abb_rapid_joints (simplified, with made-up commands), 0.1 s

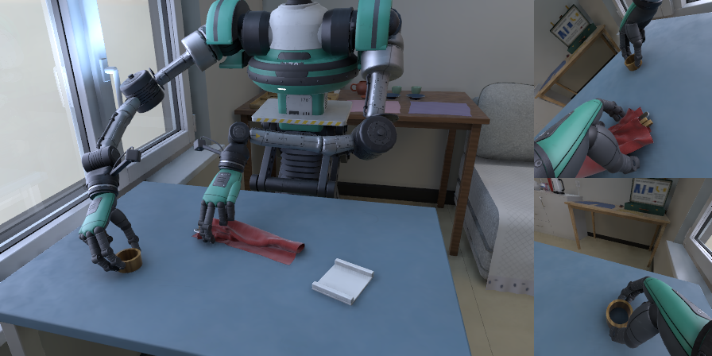R joints 51 47 -60 72 80 -32 20, 615 -230 24, 0 48 -88, 100 -1 0, 45, tips 15 15 125, 24 75 125, 6 75 126, -10 42 57, -22 42 51. L joints 39 6 -67 92 1 -82 62, 445 -98 15, -1 1 -100, -99 11 1, 74, tips 15 -2 124, 24 -92 126, 6 -91 125, -10 -40 66, -21 -39 60. Torso joints 263. Base. Camera 1180 264 478, -88 -29 -39, -30 95 -3
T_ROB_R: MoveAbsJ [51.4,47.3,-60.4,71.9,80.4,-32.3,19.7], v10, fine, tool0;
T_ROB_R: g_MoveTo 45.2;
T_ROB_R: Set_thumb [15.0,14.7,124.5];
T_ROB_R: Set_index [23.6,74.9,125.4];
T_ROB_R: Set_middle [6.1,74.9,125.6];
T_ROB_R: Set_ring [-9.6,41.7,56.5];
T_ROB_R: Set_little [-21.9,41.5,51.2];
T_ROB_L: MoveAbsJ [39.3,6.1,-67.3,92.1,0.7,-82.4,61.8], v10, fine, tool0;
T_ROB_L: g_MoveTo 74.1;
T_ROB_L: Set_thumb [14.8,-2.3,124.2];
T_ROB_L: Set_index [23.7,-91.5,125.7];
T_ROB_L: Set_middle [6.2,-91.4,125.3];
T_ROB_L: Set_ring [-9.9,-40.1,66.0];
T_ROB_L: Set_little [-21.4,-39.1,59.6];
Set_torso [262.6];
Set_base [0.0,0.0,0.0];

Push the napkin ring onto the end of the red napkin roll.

T_ROB_R: g_MoveTo 30.3;
T_ROB_R: Set_thumb [16.0,33.4,121.5];
T_ROB_R: Set_index [22.6,65.8,124.3];
T_ROB_R: Set_middle [6.0,65.7,123.4];
T_ROB_R: Set_ring [-10.6,42.6,55.7];
T_ROB_R: Set_little [-21.3,40.8,51.7];
T_ROB_L: MoveAbsJ [39.3,6.1,-67.2,92.0,0.8,-82.4,61.8], v10, fine, tool0;
T_ROB_L: g_MoveTo 62.8;
T_ROB_L: Set_thumb [14.8,-11.3,124.2];
T_ROB_L: Set_index [23.7,-84.5,125.7];
T_ROB_L: Set_middle [6.1,-82.9,125.2];
T_ROB_L: Set_ring [-10.0,-40.1,66.0];
T_ROB_L: Set_little [-21.1,-39.1,59.7];
Set_base [0.1,-0.1,0.0];
